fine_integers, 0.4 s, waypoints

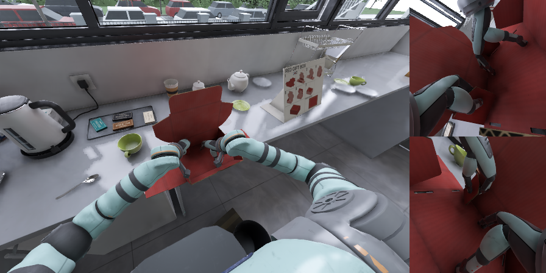R 426 -224 863, 3 1 -100, 96 28 3, 81, tips 14 -9 102, 18 89 104, 3 91 105. L 471 -120 889, 33 -1 -94, -62 76 -22, 0, tips 12 -44 101, 13 -53 104, 3 -52 103. Base. Head -25 42. Camera 121 -34 1381, 60 -32 -74, -42 -91 5
42622,-22367,86294,18786,24972,366,8060,1368,-945,10247,1814,8864,10442,261,9056,10510,47143,-11994,88904,-9821,26479,-1737,0,1195,-4369,10082,1317,-5302,10431,259,-5198,10340,0,0,0,-4369,7328

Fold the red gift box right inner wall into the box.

43379,-26123,92629,18924,25759,800,8060,1356,-717,10391,1812,8726,10488,282,8801,10613,46953,-11925,88354,-10120,26457,-1585,0,1596,-5770,9382,1718,-3204,9531,373,-4647,10145,2,-1,0,-4362,7327
